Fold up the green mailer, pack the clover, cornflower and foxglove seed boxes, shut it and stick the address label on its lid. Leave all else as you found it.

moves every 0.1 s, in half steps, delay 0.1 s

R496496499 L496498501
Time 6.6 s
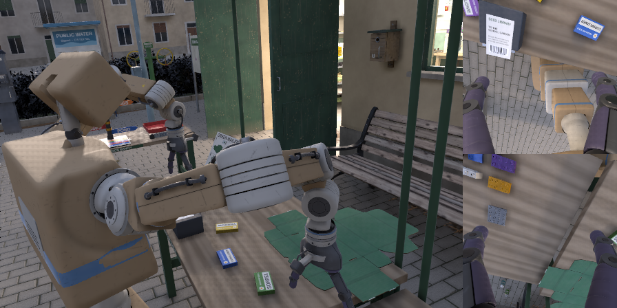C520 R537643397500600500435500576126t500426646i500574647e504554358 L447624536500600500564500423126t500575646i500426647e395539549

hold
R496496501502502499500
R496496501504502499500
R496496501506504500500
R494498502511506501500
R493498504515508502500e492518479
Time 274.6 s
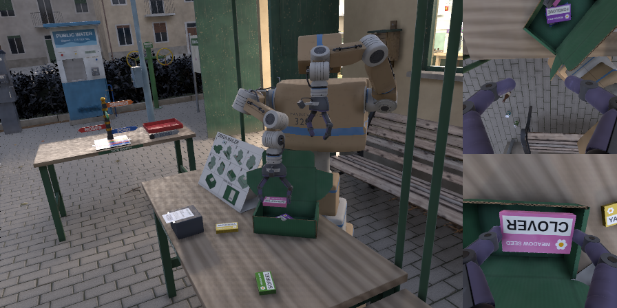C520 R533663553496599487404500528084t500446646i500546647e511575607 L575604559497599490460508591059t500538638i500462639e630533588

R552536523
R518512512
hold
hold
hold
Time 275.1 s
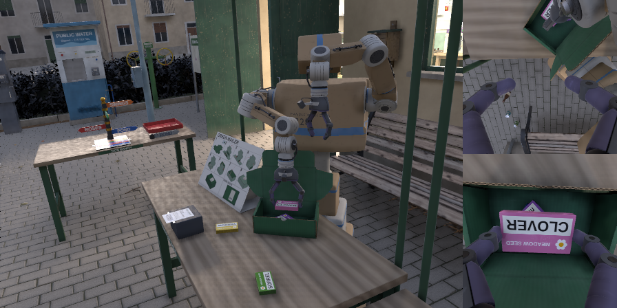C520 R542669556496599487404500528084t500446646i500546647e516579606 L575604559497599490460508591059t500538638i500462639e630533588

hold
R499496502
hold
R499496504
hold
hold
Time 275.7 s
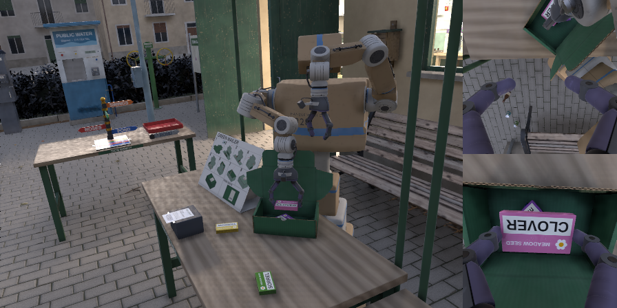C520 R542669556497599487404500528084t500446646i500546647e515579606 L575604559497599490460508591059t500538638i500462639e630533588

R501498502
R501514504
R502542506
R502560506
R501560504
R501548504
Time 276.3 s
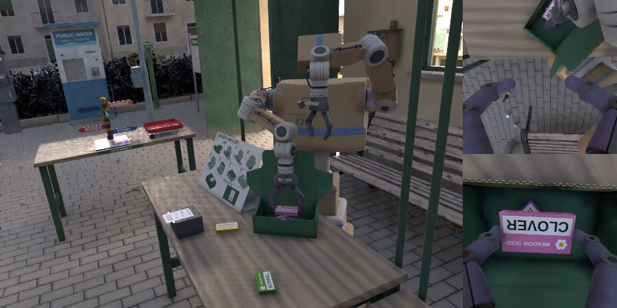C520 R542677557497599487404500528084t500446646i500546647e516584605 L575604559497599490460508591059t500538638i500462639e630533588

R499532504
R501518504
hold
hold
hold
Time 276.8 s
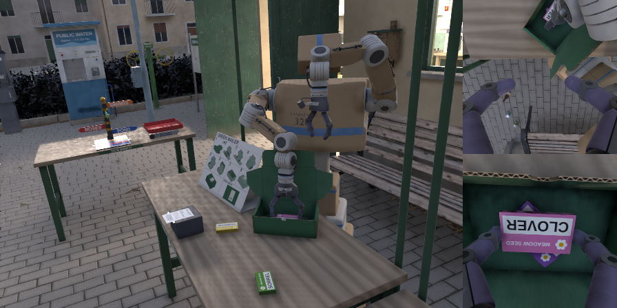C520 R542685557497599487404500528084t500446646i500547647e517590605 L575604559497599490460508591059t500538638i500462639e630533588

Lt500502501i500498501
Lt500510506i500490506
Lt500523508i500480508
Lt500530506i500474507
Lt500525502i500477503
Li500483500
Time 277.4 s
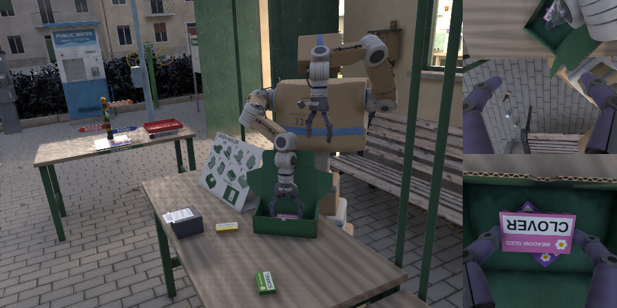C520 R542685557497599487404500528084t500446646i500547647e517590605 L575604559497599490460508591111t500566647i500439647e630533588

Lt500506499
hold
hold
Rt500506500i500491500 L510508499507478504500t500487501i500512500
R501496502t500499500i500500501 L518520497517458508500t500486500
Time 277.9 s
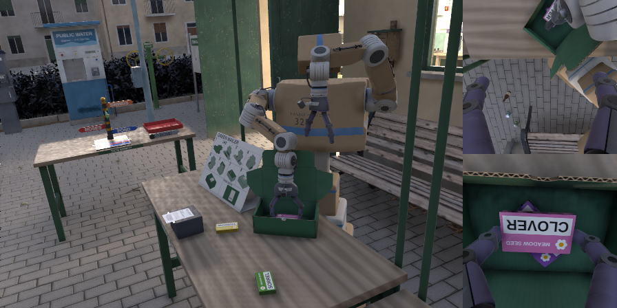C520 R542685557497599487404500528084t500446646i500547647e517590605 L575604559497599491459507591126t500575646i500426647e630533588

R501494502t500498500i500502500 L523526494524448510500t500488500i500511500
R502488501t500496500i500504500 L523524494521448509500t500493499i500510499
R501470502t500491500i500512500 L522524496521446509500t500495500i500511500e541524452
R500446500i500513499 L522524498521446509500t500495500i500511500e548526454
R498418492t500497500i500509500 L522524498522446511500t500494500i500512500
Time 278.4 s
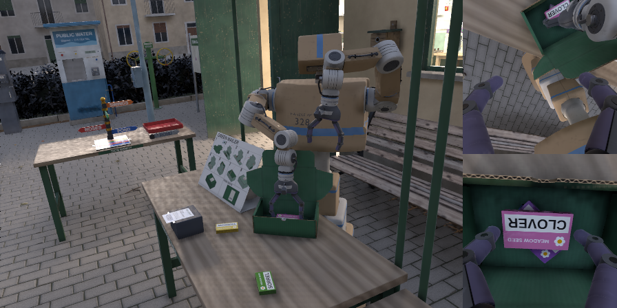C520 R542681557496599487404500528100t500439646i500555647e516588605 L580611557489599506422487561095t500558646i500446647e639538575

R494406485t500502500 L520522499521450509500t500493500i500511500
R496432486 L514514498514470506500t500492500i500510500
Ri500499500 L504504501505490503500t500492500i500505500
R499496504 L499498504t500492500i500504500
Lt500492500
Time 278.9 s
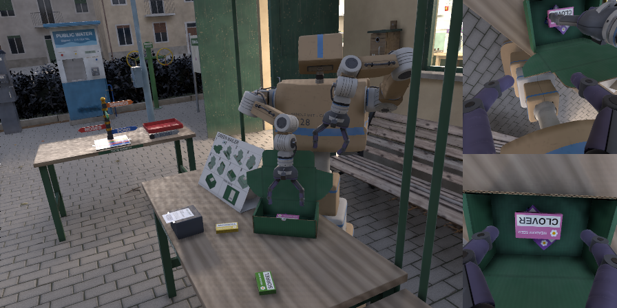C520 R542666554496599487404500528105t500439646i500561647e516578606 L583615557480597514409476535071t500547646i500459647e650545566

Lt500501500i500507499
Lt500492499i500519497
R497494503500502500500t500505500i500495500 L502500501502496499500t500496500i500505500
R476470511502510493500t500511500i500489500 L512512499512472505500t500497500i500494501
R453446517506518484500t500511500 L522526496522444511500
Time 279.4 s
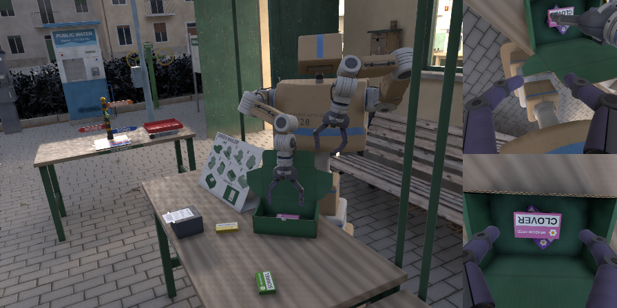C520 R541666554497599487404501529100t500441646i500558647e516578606 L583616557480597515408476532051t500538646i500471646e650545566

R441432518509524479500t500508500i500489500 L529534494528430513500
R441432520509524479500t500505500i500489500e444462530 L530534496530428512500i500497500
R442432522509524479500t500504500i500490500e451460532 L528534497528430513500
R441432526509524479500t500505500i500496500e453464533 L526532497528434511500
R439438533511524478500t500507500i500497500e456468535 L516518500519458507500
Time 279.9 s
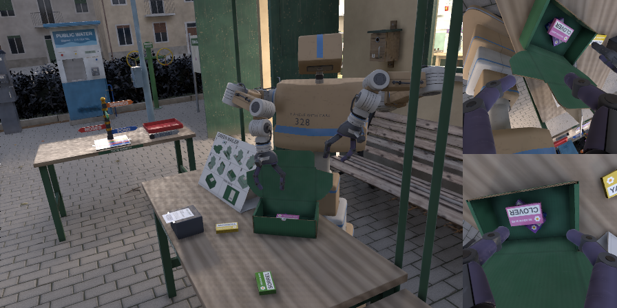C520 R528651558511599492413513547073t500453646i500542647e501569613 L589624555460590519410465473061t500539646i500461647e671560557

R440442537511524478500t500498500i500496500e457472539 L507504502507484502500
R437446544511526478500t500502500i500489499e454476544
R437452550511526478500i500498499e452478550
R440456554509524479500t500508499i500494499
R441458556509524479500t500501500i500503500
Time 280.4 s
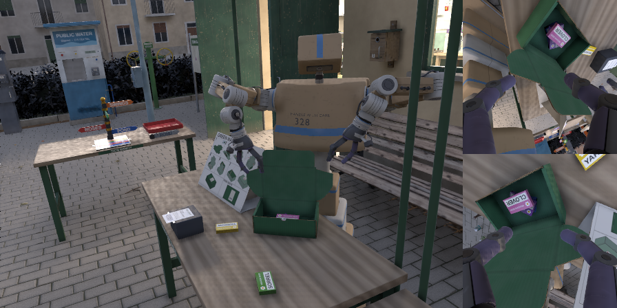C520 R511635569531595496431525568061t500458646i500535646e486561626 L591626555454587518418466454062t500539646i500461647e677565556

R441458558511524478500t500502500i500504501e464486551 L501498502
R446460554511522480500e475484544
R470474535507514488500i500503500
R492490515
hold
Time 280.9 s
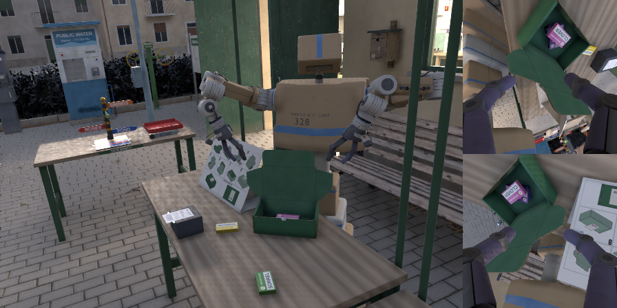C520 R499627580544590496448529580061t500460646i500538647e476558639 L591626555454587518418466454062t500539646i500461647e677565556

hold
hold
hold
R503500503
hold
hold
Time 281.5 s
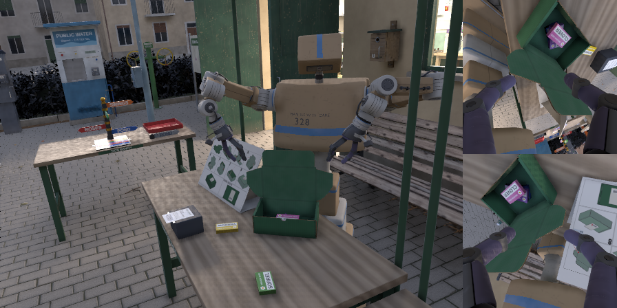C520 R499627580544590496448529581062t500461646i500539647e476558639 L591626555454587518418466454062t500539646i500461647e677565556

hold
R503502503 L501502504
R503516503e502522493 L501516504e494536491
R501532504e502542491 L501534502e492568488
R501546502e499556490 L502548499e490584486
R502548501e497556490 L502548501e490580486
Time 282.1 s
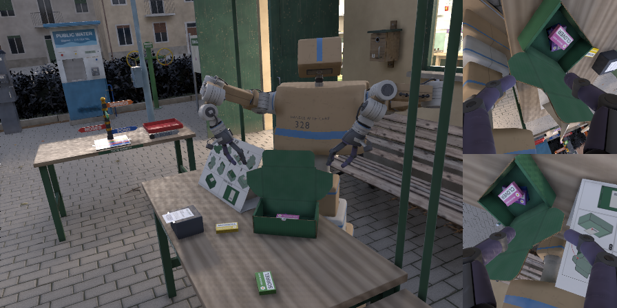C520 R499632580544590496448529581062t500461646i500539647e476562639 L591632555454587518418466454062t500539646i500461647e677572555

R503546503e498552492 L501544504e491572488
R503538503e500548492 L501536504e489564491
R503522503e504540491 L501524504e488554493
Re504522491 Le489534497
hold
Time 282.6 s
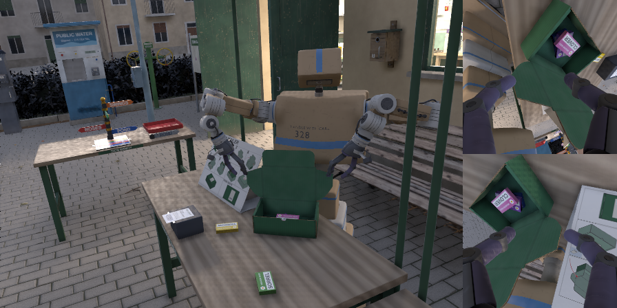C520 R499642580544590496449529581062t500461646i500539647e475576638 L591642555454587518418466454062t500539646i500461647e675591553

hold
hold
hold
hold
Le505478505
Le511460509
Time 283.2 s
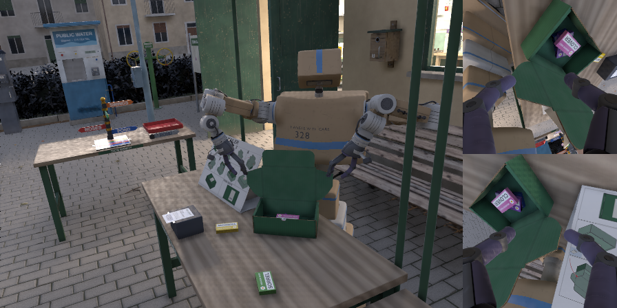C520 R499642580544590496448529581062t500461646i500539647e475576638 L591642555454587518418466454062t500539646i500461647e674592552

Le509456512
Le508458512
Le506456515
Le504456515
hold
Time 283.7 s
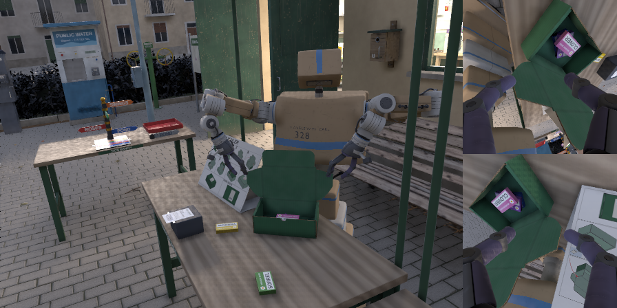C520 R499642580544590496448529581062t500461646i500539647e475576638 L591642555454587518418466454062t500539646i500461647e677581556

hold
hold
hold
hold
Re506486500
Re510474506
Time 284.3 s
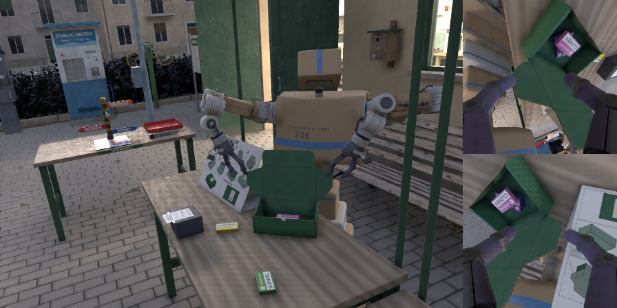C520 R499642580544590496448529581062t500461646i500539647e475576638 L591642555454587518418466454062t500539646i500461647e678577557

Re512470507
Re512474505
Re514472505
Re513476503
hold
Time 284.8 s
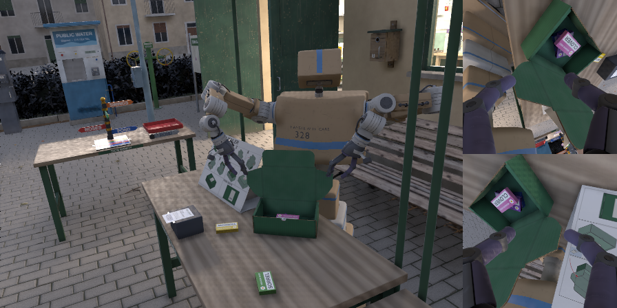C520 R499642580544590496448529581062t500461646i500539647e477569641 L591642555454587518418466454062t500539646i500461647e677577557

hold
hold
R523506537e474516528 L504504545
R545514566e452532552 L502510584
R555514558e462532537 L488512586
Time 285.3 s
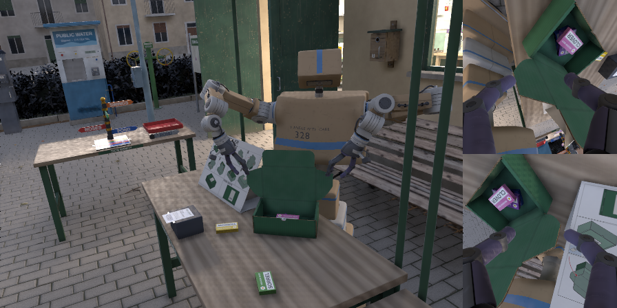C520 R502644584544590496449529581062t500461646i500539647e476568644 L591643560454587518418466454062t500539646i500461647e678578557

R557512528 L469512562
R558512499 L453514532501500502500
R556510487 L446514517
R535506492 L465506508
R515500500 L487500506
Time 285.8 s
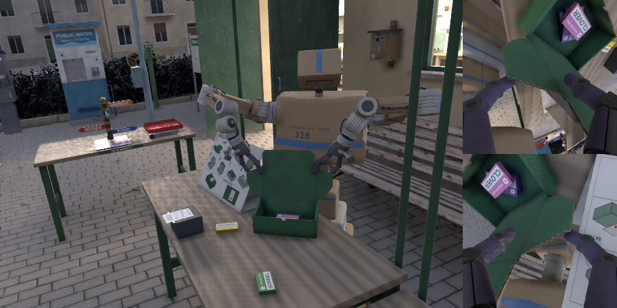C520 R516647588544590496448528581062t500461646i500539647e471573646 L581647571454587517418465454062t500539646i500461647e669579555

hold
hold
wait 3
L502496501
R502496499
L502496499
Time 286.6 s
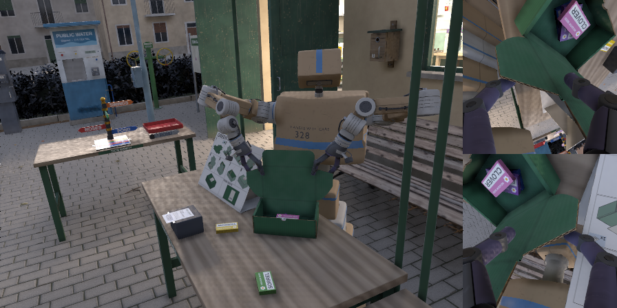C520 R516647588544590496448529581062t500461646i500539647e471574646 L580647572453587517418465454062t500539646i500461647e668579555

hold
L502498501
hold
R502498501499488504500 L500498500499512496500
R506496498499464511500 L497498497495532489500e458478507
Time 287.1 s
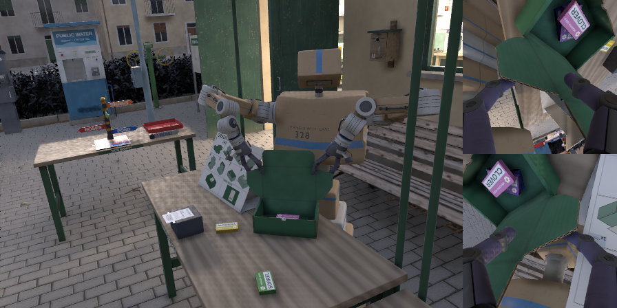C520 R516647588544590496448529581062t500461646i500539647e472573645 L580646571453587517418465454062t500539646i500461647e668579555

R507496496498444515500 L494498491491546484500
R507496494497438513500 L494498491491550484500
R506496490498438507500 L494498491492552486500
R503498487495438497500 L494498491494554491500
R502496483489440489500 L495498489496554499500
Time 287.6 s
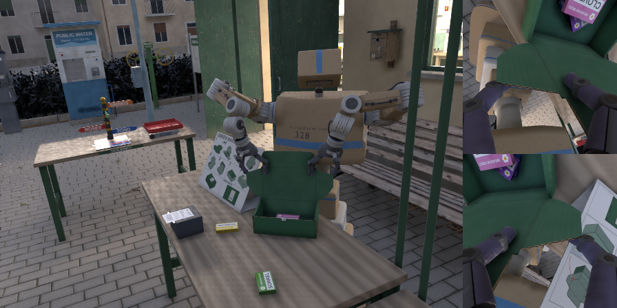C520 R517647586534593514413524544062t500461646i500539647e484567634 L579647569475593527403475496062t500539646i500461647e654572558

R501496481481442484500 L494498487498554509500
R503496487482454486500 L492496488496554518500
R503496495490478492500t500499500 L492496488494550522500i500501500
R503494497491486488500 L492494488494544531500
R501492496486480473500 L493492489499536542500t500501500
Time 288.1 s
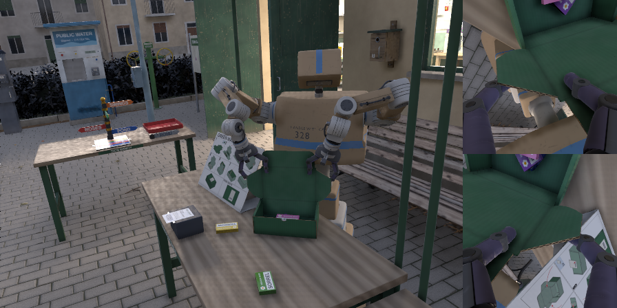C520 R517647582537592517407536507061t500461646i500539646e490565629 L577647566480592534413467537062t500539646i500460647e646570560

R500492494480474458500 L497492490503530549500
R500494492479478452500 L500492492506524552500
R498494494478484450500t500498500 L500494494509518556500
R499494496478490448500 L503494495513510556500
R498494499479494446500t500499500 L503494495513506556500i500501499
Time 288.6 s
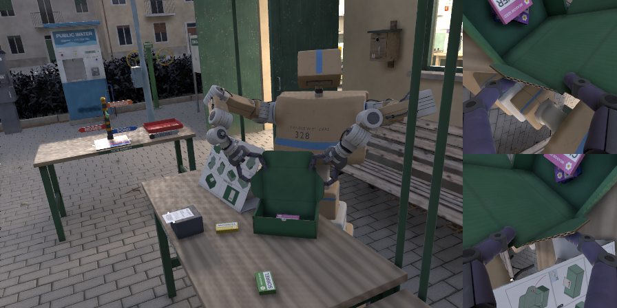C520 R517645580567573511429568482063t500460646i500540646e480574633 L575645563449573545450432554062t500539646i500460647e663579554

R498496499481496445500t500501500 L503496495513504556500t500501500
R498498501481494445500t500503500i500495500 L504498499513506556500
R499502502479492446500t500507499i500490499 L506500500513510556500i500504500
R497504505478488448500t500508499i500487499 L506504500511512555500
R498504507475486453500t500498500i500499500 L507506502505514555500t500499500
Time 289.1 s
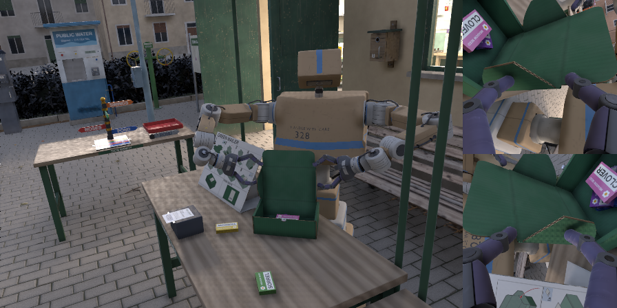C520 R517644579593535506469588465056t500464646i500537646e470593637 L575644562425536556493412547064t500540646i500460646e680600553

R501506510468484465500i500504501 L508508506492516548500i500504500
R506506513457484487500i500507501 L506506513472516535500i500503501
R509506516452484507500 L505504517456516520500
R509506518451488519500t500499500i500505500 L503504520449514510500
R512502513461500525500 L498504517454500498500e499442496
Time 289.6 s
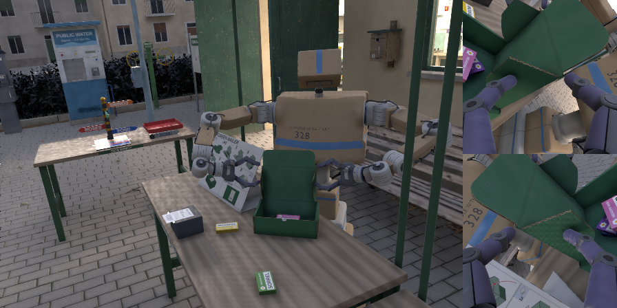C520 R517646582596524512490573433061t500461646i500538647e470603636 L577645564425524561528427563060t500539646i500462647e680608553

R514500505479520529500 L489502513465480487500
R516500498496538530500e480442557 L486500508480464479500i500499500
R517500493505546528500i500502501e483450559 L483500505491454474500
R515496494508538521500i500501501e490470540 L486498502496462478500i500498500
R507498496505520511500 L494496500497480490500
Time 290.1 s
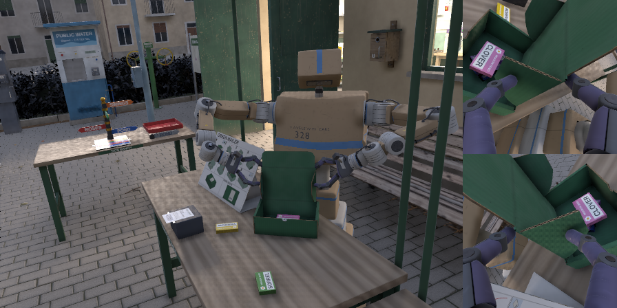C520 R520647581587548486456559432064t500461646i500542647e465589649 L573647566420548535499441581060t500539646i500463647e683596554

R504498499i500499500
Ri500498500 L500498500500500500500i500499500
L501498502
Ri500497500
Li500499500
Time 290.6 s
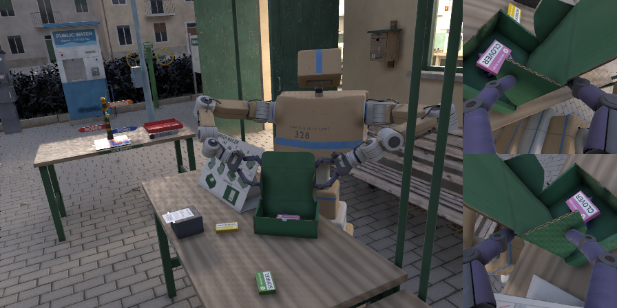C520 R520647581584551482451559436065t500461646i500542647e464587652 L573647565419551530494441581061t500539646i500461647e683594554

R499500490509504495500i500496500 L500502492510494499500
R497506472525510485500 L495508474531484500500
R495514458537516477500i500497500 L491514461548478499500
R494518454543518476500 L490518455553474498500
R493520458544522478500 L491522459551474497500
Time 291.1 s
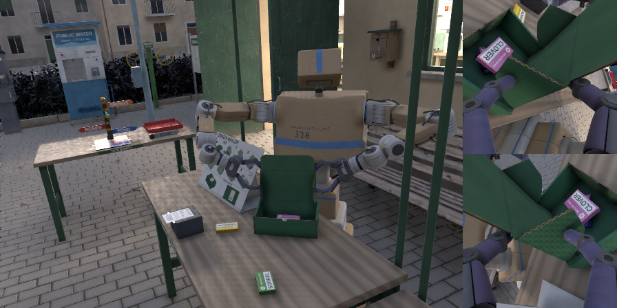C520 R519649575588546484453572449062t500461646i500539647e465592646 L572649560417545532486427567063t500539646i500460647e683598554

R494526462544526478500 L492528465549472497500i500501500
R493530467542528480500 L494530471544472494500
R492532471545530484500 L494530471545470490500
R493530475547532489500i500499499 L495528474544468486500
R494528479548534493500 L497526480543468482500i500502500
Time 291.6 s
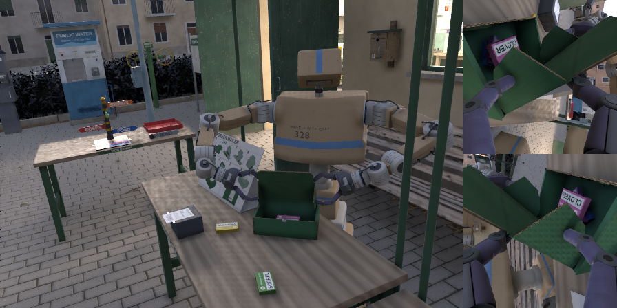C520 R517656565591536480462592493062t500459646i500538647e468605639 L569656550411536528470408524064t500540646i500460647e682609554

R496520486538526496500t500502500 L498518486533474485500
R498508494520514499500i500499500 L500508494519486493500
R501498504500500506500 L503498503499500496500
R502488514486490516500t500502500 L508488512481512493500i500502500
R502482522482484524500t500502500i500499501 L512482520470518489500
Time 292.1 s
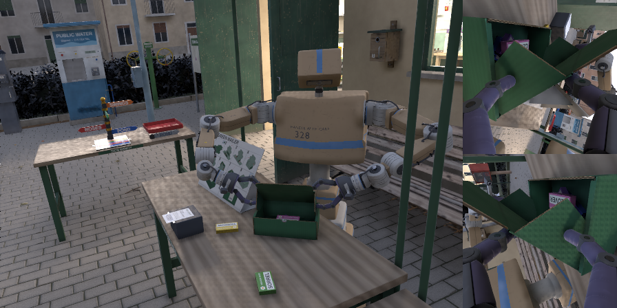C520 R515660562588540474465591522062t500460646i500539646e469607638 L569661547411540521459409497062t500540646i500461647e682612554

R499482525481482528500t500502500i500501500 L514482521468518488500i500499500
R499484521484484523500i500501500 L513486517475514490500i500499500
Ri500501500 L506492509486508495500
R501496504 L503496503
hold
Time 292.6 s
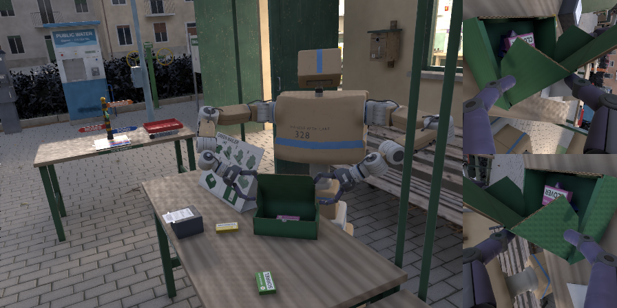C520 R515658566582552478447585504061t500461646i500539646e468597640 L572658551417552522453415523062t500539646i500461647e682603553

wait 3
L501496502
L499496504
hold
L501498502
Rt500500499
R497498503t500494500i500506500
R470494512500502500500t500484500i500513500
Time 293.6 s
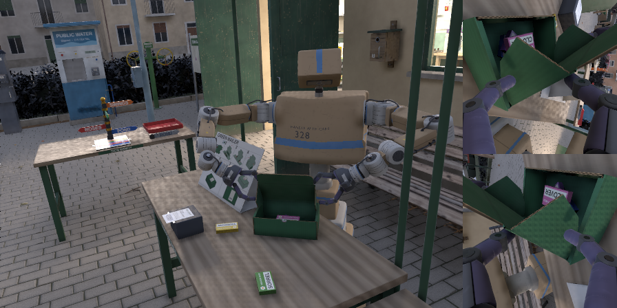C520 R515658566582552478447585505062t500461646i500539647e468597640 L571658551417552522453415522062t500539646i500461647e681603553

R444492522501506498500
R448496516516520489500t500491500
R469502502532536481500t500499500
R491506490541544474500
R501508487542544472500
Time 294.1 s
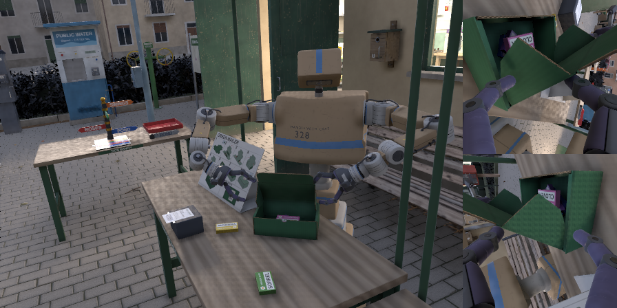C520 R505657568582549472455587521089t500446646i500551647e465599645 L571658551417552522453415523062t500539646i500461647e681603553

R506508486544546471500t500501500
R506506486545546473500
R505508488548542477500 Lt500501500
R506512492553536481500
R506520498558522491500
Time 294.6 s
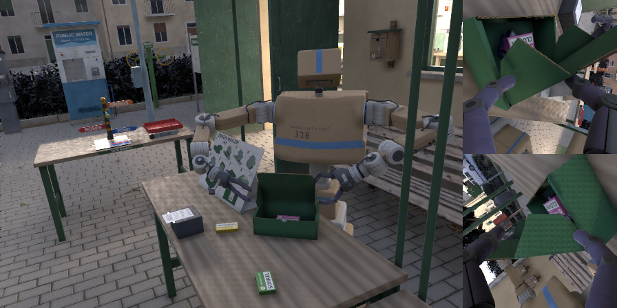C520 R506661564579545458497571570087t500448646i500552647e463608650 L571658551417552522453415523062t500540646i500461647e681603553

R508526506565510497500
R506528509568502498500
R507530511568500500500
R506530513566500501500 Lt500499500
R505526511563500502500
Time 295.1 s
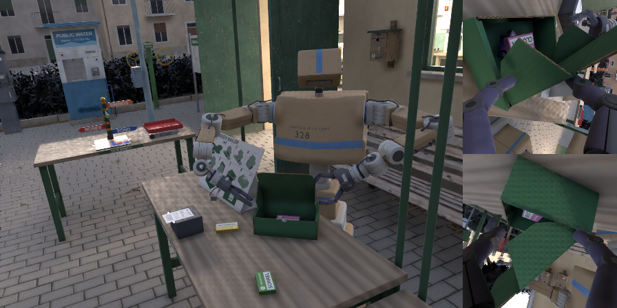C520 R506668565578559480505525597087t500448646i500552647e471604634 L571658551417552522453415522063t500540646i500461647e681603553

R504512505540498502500
hold
hold
R502496506
R505496505
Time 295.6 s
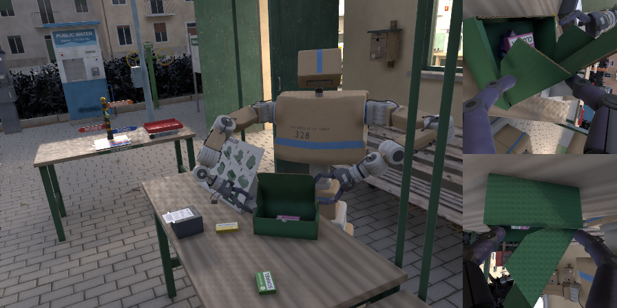C520 R507672567578563499505495600087t500448646i500552647e485605619 L571658551417552522453415523062t500540646i500461647e681603553

R520498499
R534500495 Lt500499500
R542502495501500502500
R539504500
R527514509
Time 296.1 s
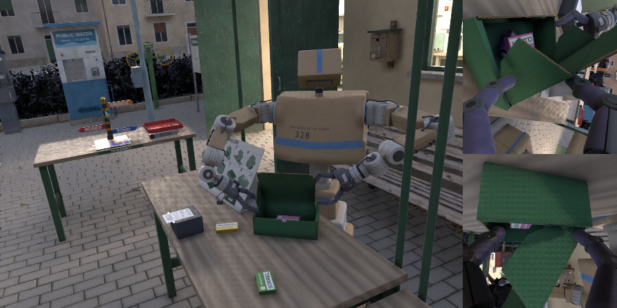C520 R512673565578563499505495600087t500448646i500552647e485604619 L571658551417552522453415522062t500540646i500461647e681603553

R513524519
R507518517
hold
R502514506i500505501 Lt500499500
Ri500506502
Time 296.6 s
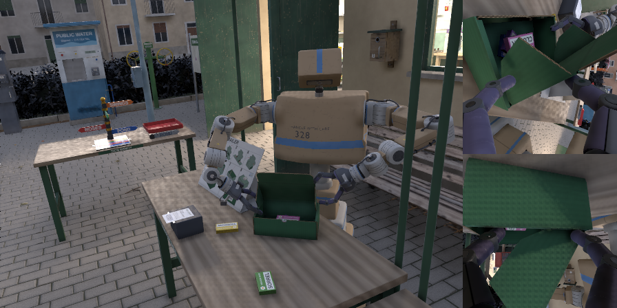C520 R516675567578563501505493600083t500448646i500547645e483605620 L571658551417552522453415522062t500540646i500461647e681603553

Ri500507502 L501494502503498497500
Ri500508502 L500480500517492487500e487476497
Ri500510501 L499464498535484478500
L499454496545478473500t500499500
Ri500511501 L498454499546478473500
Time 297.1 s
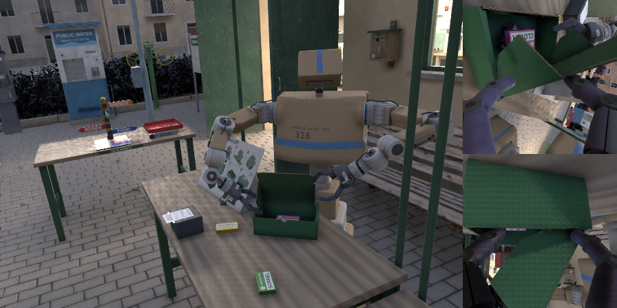C520 R516675567578563501505493600083t500447646i500547646e484606620 L572653550421556525443418504062t500539646i500461647e680600553

Ri500512501 L498460501549480481500
Ri500513501 L497464505552482492500t500501500
Ri500514500 L496470509551482505500
R504514505i500514500 L493474512548482516500
Ri500514500 L484482511533476530500
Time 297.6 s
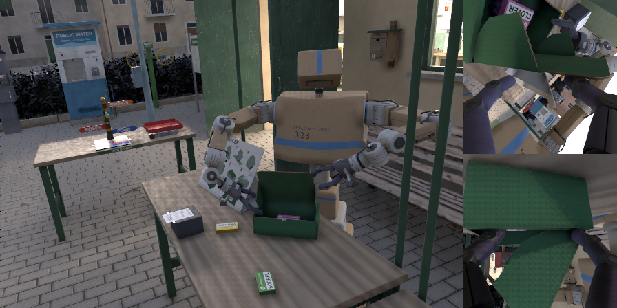C520 R516675567578562501505493600085t500447646i500549647e484606620 L571644551420548536440431459062t500539646i500461647e678599552

Ri500514499 L477488508519470540500
Ri500514499 L475492507510468545500
L472494503510468543500
L468502488515478525500t500501500
L466510474521490507500
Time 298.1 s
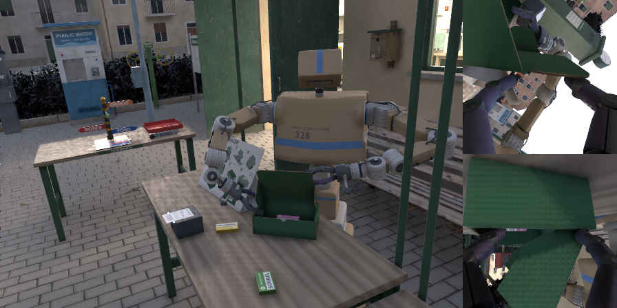C520 R516675567578563501505492600092t500448646i500556647e484606620 L564641552403513519478426437062t500539646i500461647e686618556

L474520464525494493500
Ri500505500 L481526462532496487500e464500491
Ri500503500 L489524468543496482500
Ri500501500 L491516475552496478500
Ri500500501 L495512483558496476500
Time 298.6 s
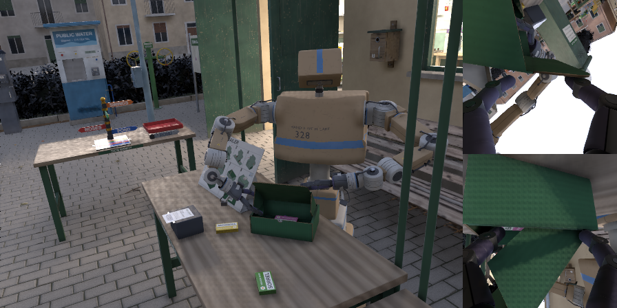C520 R516675567578562501505492600095t500448646i500559646e484606620 L559647542403516519475451417063t500540646i500461647e678622555

Rt500499500i500501501 L494512487562498475500
Rt500504500i500492501 L497516490562498475500
Rt500509500i500485501 L498520494563500472500t500499500
Rt500512500i500481501 L501526502561500471500
Rt500510501 L501528510554502471500t500498500
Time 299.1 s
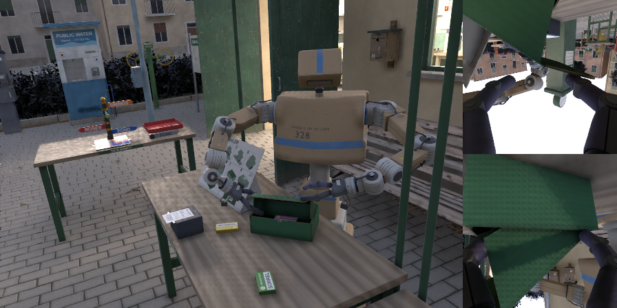C520 R517675567578562502505491600095t500447646i500559646e484606620 L558651539407523528471502404063t500541646i500461647e671621553

L504538522534502480500
Ri500482502 L506540529510500491500
L507532525
hold
Lt500501500
